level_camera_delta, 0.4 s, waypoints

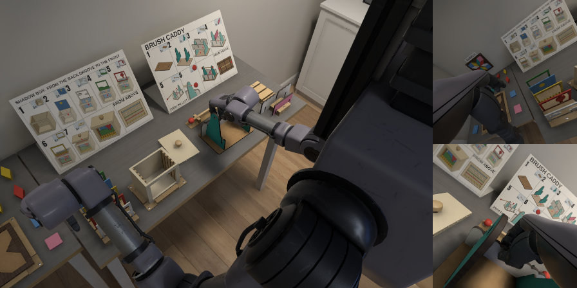R 49 944 869, -6 100 6, -68 -9 73, 1, tips 14 37 124, 21 53 126, 5 53 125, -12 43 56, -28 40 51. L -343 738 347, 0 100 0, 78 0 -63, 96, tips 15 12 123, 26 -105 124, 5 -106 125, -16 -106 122, -40 -102 103. Base. Camera 1828, 4 79 61, 100 -5 0

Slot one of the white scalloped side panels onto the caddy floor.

R500495500500500500503t500498499i500502500m500502500r500500500l500500500 L500500500 B500500500
